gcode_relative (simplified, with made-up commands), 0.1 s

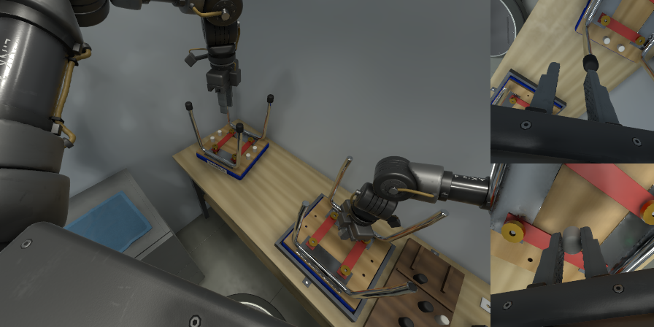R 461 -203 113, 0 0 -100, -95 -30 0, 20. L 601 249 410, 0 -1 -100, 100 -2 0, 29. Base. Camera 124 25 753, 61 21 -76, 32 -95 0

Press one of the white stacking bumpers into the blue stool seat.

T1 G91 G1 X14.0 Y17.0 Z1.0 A0.0 B0.0 C0.0 S0.2
